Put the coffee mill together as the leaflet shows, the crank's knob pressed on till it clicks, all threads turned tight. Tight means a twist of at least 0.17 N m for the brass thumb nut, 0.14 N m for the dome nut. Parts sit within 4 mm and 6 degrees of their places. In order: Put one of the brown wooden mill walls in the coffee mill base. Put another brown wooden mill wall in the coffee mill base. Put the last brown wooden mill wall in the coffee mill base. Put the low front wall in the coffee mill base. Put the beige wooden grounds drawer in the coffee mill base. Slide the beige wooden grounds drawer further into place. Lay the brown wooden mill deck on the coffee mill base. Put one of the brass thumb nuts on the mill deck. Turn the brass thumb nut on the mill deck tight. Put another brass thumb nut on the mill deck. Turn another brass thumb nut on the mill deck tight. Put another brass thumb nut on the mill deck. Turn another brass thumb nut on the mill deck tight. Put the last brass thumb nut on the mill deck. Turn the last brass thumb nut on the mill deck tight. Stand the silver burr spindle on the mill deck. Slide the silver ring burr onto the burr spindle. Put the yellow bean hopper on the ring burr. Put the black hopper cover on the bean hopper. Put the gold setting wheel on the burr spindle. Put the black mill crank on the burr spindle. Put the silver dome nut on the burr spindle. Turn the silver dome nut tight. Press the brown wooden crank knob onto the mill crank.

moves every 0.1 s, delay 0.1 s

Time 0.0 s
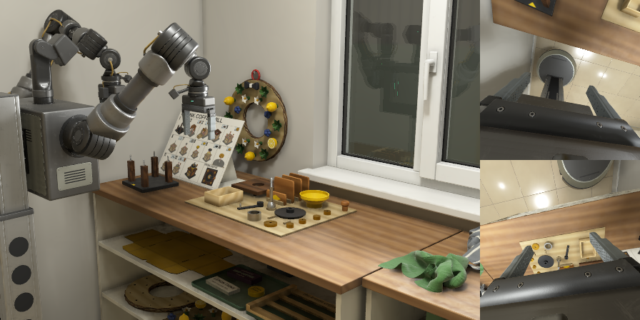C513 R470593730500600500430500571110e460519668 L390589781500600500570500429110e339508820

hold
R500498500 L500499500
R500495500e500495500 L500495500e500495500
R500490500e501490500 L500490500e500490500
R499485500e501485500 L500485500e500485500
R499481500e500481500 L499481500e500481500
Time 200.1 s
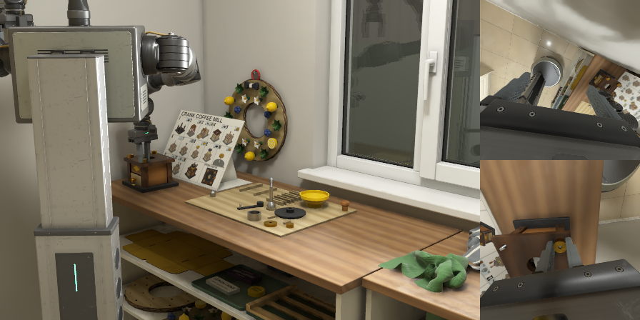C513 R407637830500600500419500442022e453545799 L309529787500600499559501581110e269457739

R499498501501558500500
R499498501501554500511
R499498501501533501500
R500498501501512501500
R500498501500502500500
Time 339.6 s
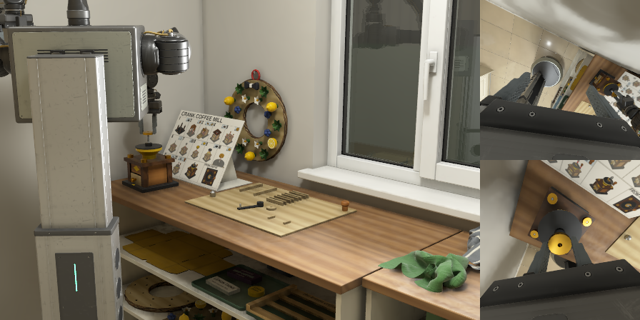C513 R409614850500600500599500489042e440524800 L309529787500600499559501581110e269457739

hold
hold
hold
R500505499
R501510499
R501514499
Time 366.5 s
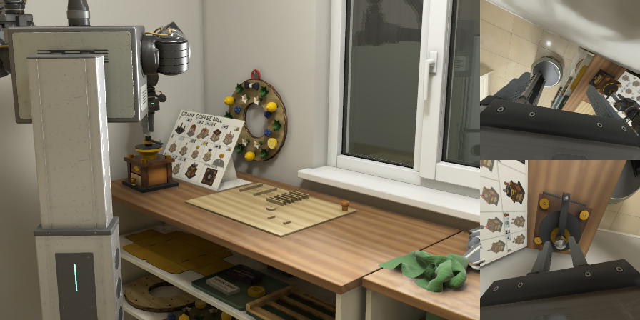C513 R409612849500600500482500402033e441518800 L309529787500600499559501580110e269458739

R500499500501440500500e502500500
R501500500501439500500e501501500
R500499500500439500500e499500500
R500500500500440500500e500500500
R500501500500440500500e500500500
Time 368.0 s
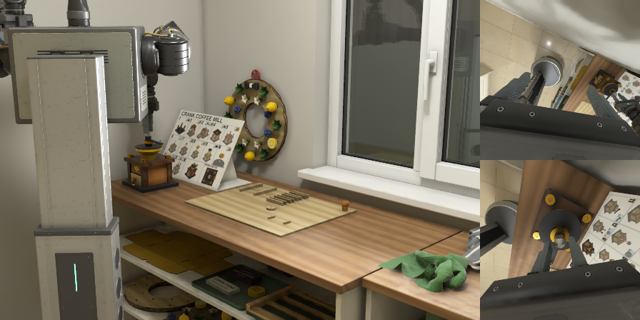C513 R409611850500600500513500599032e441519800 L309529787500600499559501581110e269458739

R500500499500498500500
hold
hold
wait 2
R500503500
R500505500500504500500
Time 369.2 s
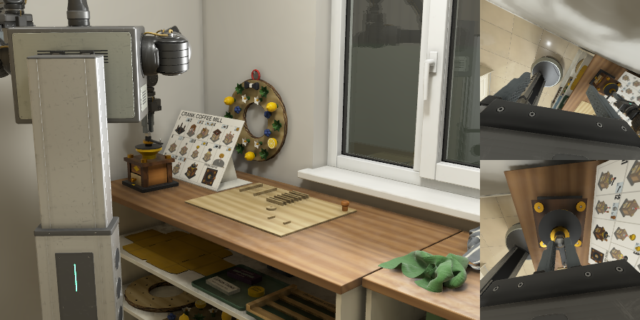C513 R409612849500600500578500562019e441524800 L309529787500600499559501580110e269458739

R501506500500561500500e502508499
R501506500500561500500e501503500
R501506501500562500500e500502499
R501506501500561500500e501504501
R501506501499560500500e499504501
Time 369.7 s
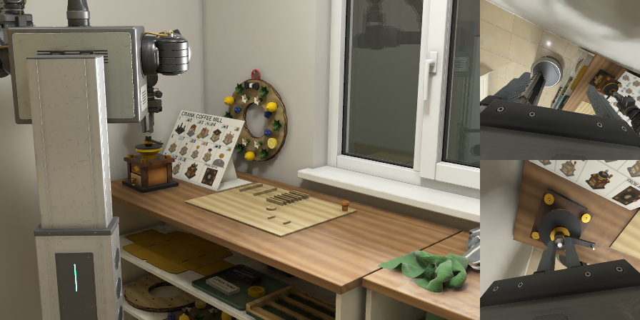C513 R409612849500600501590500457019e441525801 L308529787500600499559501581110e269458739

R501506500499560500500e500504500 Le500499498
R501506500500561500500e501503500
R502506500500562500500e502502501
R502506500500561500500e502503501
R502506500500561500500e502504501
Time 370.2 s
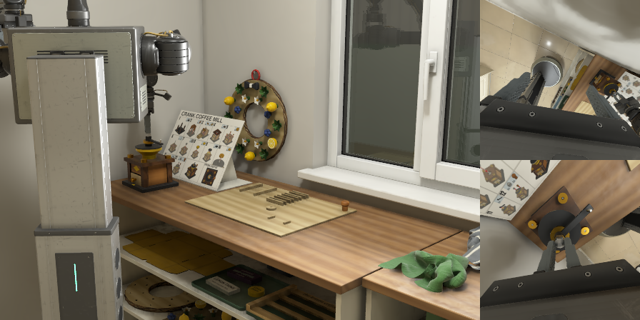C513 R408612849500600501513501401019e441525801 L308529787500600499559501581110e269458739

R502506500499560500500e499504501
R502506500499561500500e498504499
R502506500500561500500e501504501
R502506500500561500500e502503499
R502506500499562500500e499503500
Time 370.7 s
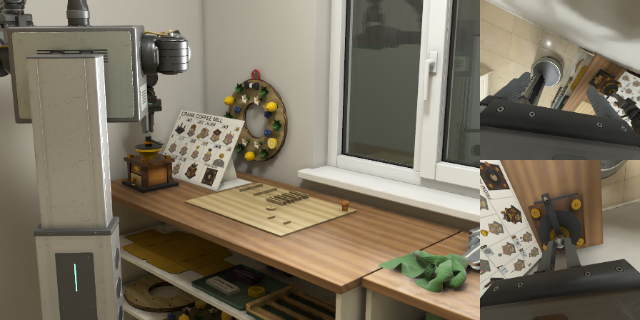C513 R409612850500600501412500453019e441525801 L308529787500600499559501581110e269457739

R502506499499561500500e500506501
R501506499499556500500e500510500
R501503499499537500500
R501500499500514500514
hold
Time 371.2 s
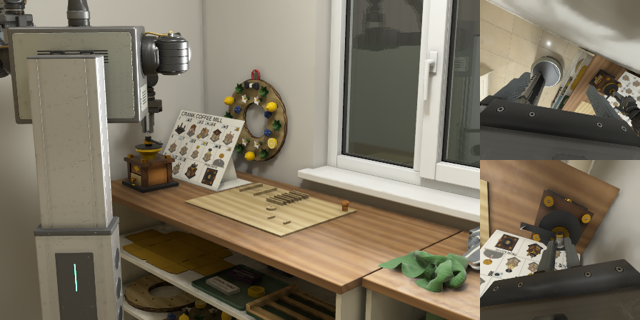C513 R409612850500600500404500528019e442527801 L309529787500600499559501580110e269458739

hold
hold
R500499499499496500500
R500500500500477500500
R500500501500456500500
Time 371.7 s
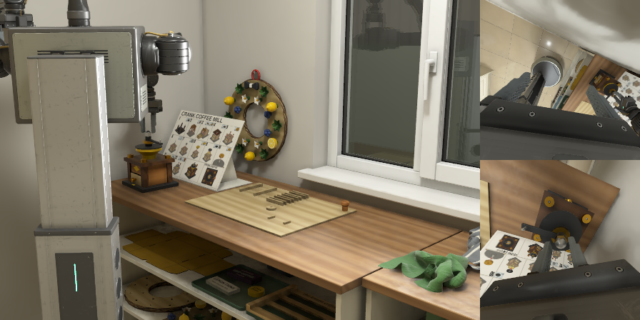C513 R409612849500600500401500514033e442527801 L309529787500600499559501580110e269458739

R501500500500446500500
R500500499500444500500
R500500500500444500500e498485500
R500500500500443500500
R501499500501443500500
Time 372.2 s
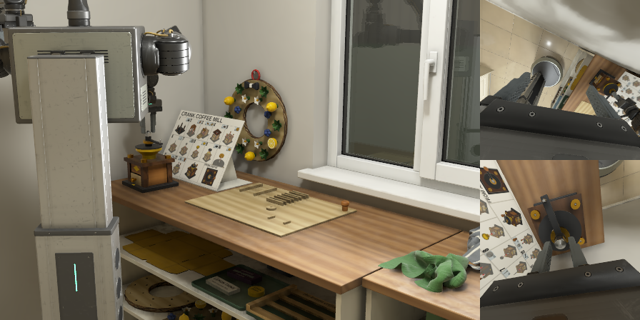C513 R409612850500600500436500423033e441520800 L309529787500600499559501581110e269458739

R500500499501443500500e500493499
R500500500500444500500e499500500
R500500500500444500500e500501500
R500500500500443500500e500501500
R500499500500442500500e499500500
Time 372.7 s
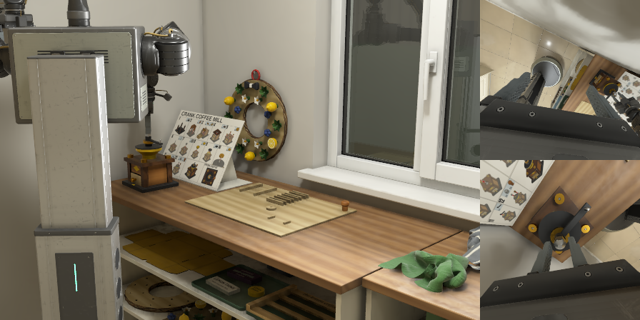C513 R409612850500600500535500406033e441519800 L309529787500600499559501580110e269458739

R500500500500443500500e499499500
R500500499500444500500e502501501
R500500500500443500500
R500500500500443500500e499500500
R500500500501443500500e502501500
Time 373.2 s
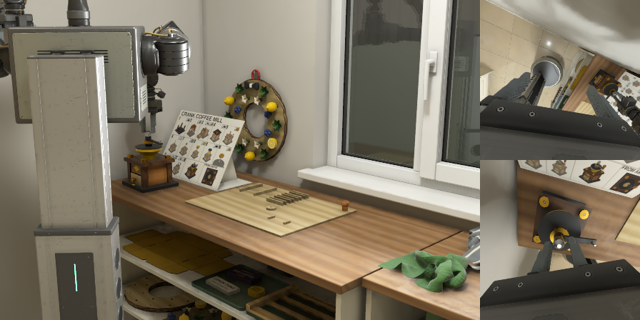C513 R409612849500600500599500483033e440519800 L309529787500600499559501581110e269458739

R501500500501443500500e503500500
R500500500500443500500e499499500
R500499500500447500467e499500500
R500500500500466500500
hold
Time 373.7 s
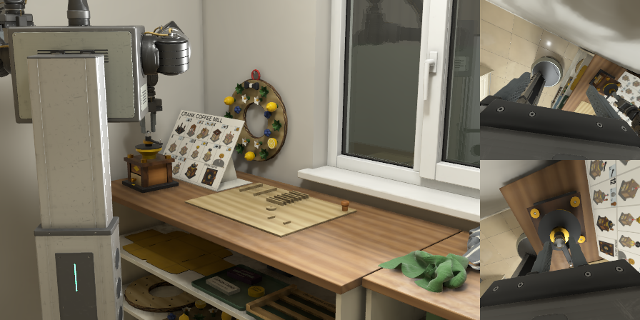C513 R409612850500600500576500565033e441518800 L309529787500600499559501581110e269457739

R500500500500498500500
hold
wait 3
R500502499
R500505499500504500500
R500506500500523500500
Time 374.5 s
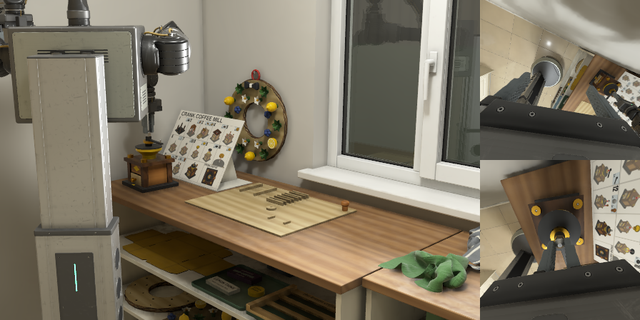C513 R409612850500600500572500569018e441518800 L309529787500600499559501581110e269457739

R500506500499544501500
R500506500499555501500
R501506500499557501500
R501506500499557500500
R501506500500558500500e501510501
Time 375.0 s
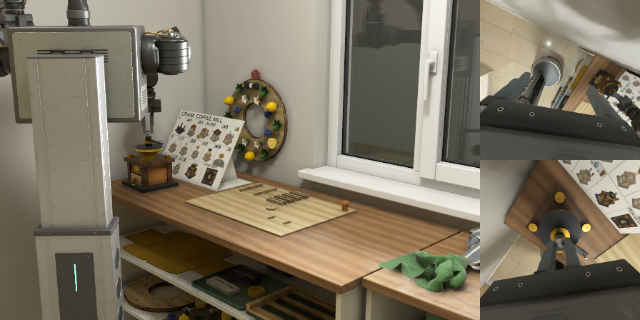C513 R409612849500600500600500492018e441525801 L309529787500600499559501580110e269457739

R500506500500558500500e500505501
R501506500500557500500e500504501
R501506500499557501500e501503500
R501506500500558501500e503503501
R502506501500558500500e501504500 Le500502499
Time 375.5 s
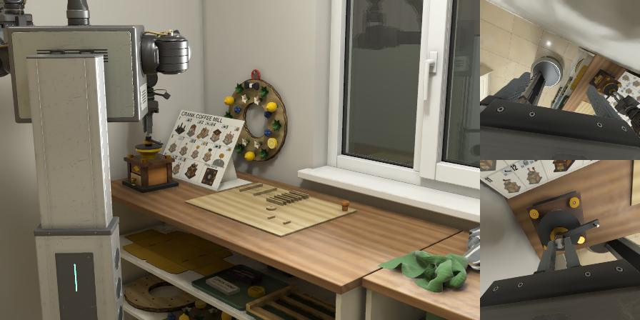C513 R409612849500600500552500415018e441525801 L308529787500600499559501581110e269457739

R502506501500558500500e501504501
R501506500500557500500e502503501
R501506500499557500500e499503500
R502506500499557500500e499502500
R502506500499557500500e500503501
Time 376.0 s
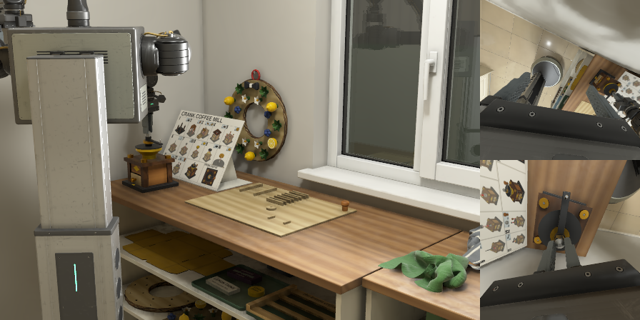C513 R409612850500600500443500418018e441525801 L309529787500600499559501580110e269458739

R502506499500558500500e501504500
R502506499500558500500e501504500 Le498499500
R501506500499558500500e499507501
R501505499499554500500e499511500 L500501500500500500500e500503498
R501503499499534500500 Le498498500
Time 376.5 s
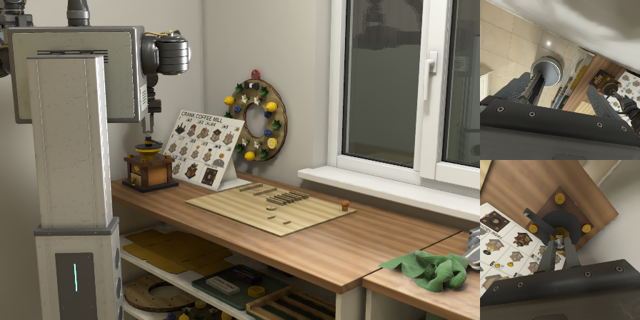C513 R409612850500600501400500508018e441527801 L308529787500600499559501580110e269459738

R502500500500514500515
hold
R500499500500500500500
R500499499
R500499499500496500500
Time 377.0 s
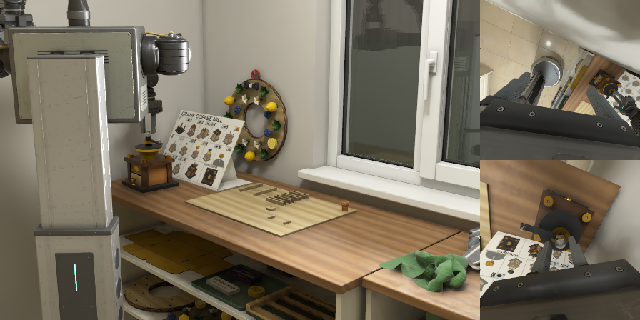C513 R409612850500600500404500528033e442527801 L309529787500600499559501581110e269458739

R500500500500476500500
R500500500500454500500
R501500500500443500500
R501500500500441500500e499486499
R500500500500440500500
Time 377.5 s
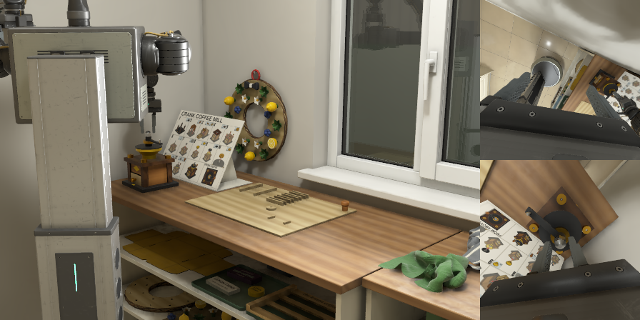C513 R409612850500600500407500463033e442523801 L308529787500600499559501581110e269458739

R500500499500440500500
R500500500500441500500
R500500500500442500500e499495500
R500500500500441500500e499501500
R500500500500440500500e502501501
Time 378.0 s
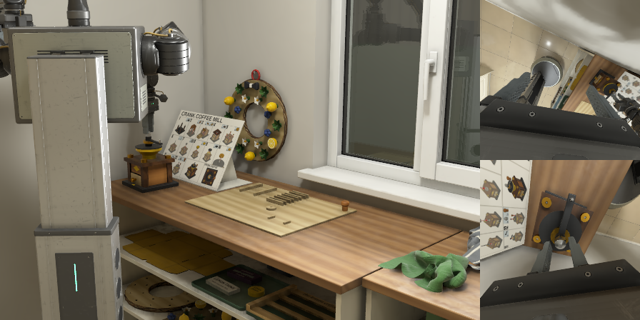C513 R409612849500600500490500401033e441519800 L308529787500600499559501581110e268458739

R500500500501440500500e502498500
R500500500501442500500e501497500
R500500500500442500500e499500500
R500500500500441500500e499502500
R500500500500440500500e500500500
